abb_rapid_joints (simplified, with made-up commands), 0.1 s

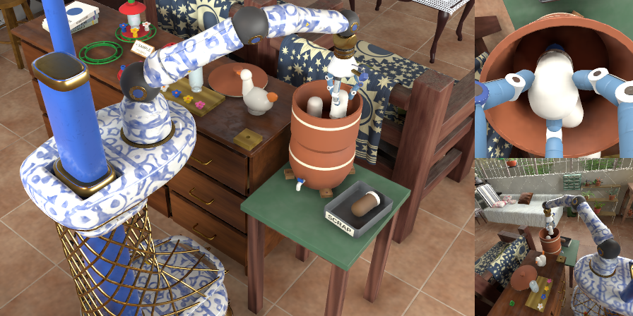R joints 48 57 36 62 -34 69 -151, 577 -314 354, 1 -4 -100, -73 68 -3, 44, tips 0 -30 146, 25 14 146, -27 16 146. Torso joints 583. Base. Camera -713 -1103 1412, 54 52 -66, 68 -73 -1
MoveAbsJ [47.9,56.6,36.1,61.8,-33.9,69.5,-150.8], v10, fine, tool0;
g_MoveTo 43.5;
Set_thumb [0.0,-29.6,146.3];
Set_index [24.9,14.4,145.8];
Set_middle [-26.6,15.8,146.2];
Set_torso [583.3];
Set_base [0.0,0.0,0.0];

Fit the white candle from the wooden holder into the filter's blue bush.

MoveAbsJ [48.7,56.9,36.2,63.5,-34.1,67.2,-151.0], v80, fine, tool0;
g_MoveTo 28.9;
Set_thumb [0.0,-12.3,140.4];
Set_index [7.9,1.8,136.9];
Set_middle [-7.4,2.2,137.2];
Set_base [-0.1,0.0,0.0];
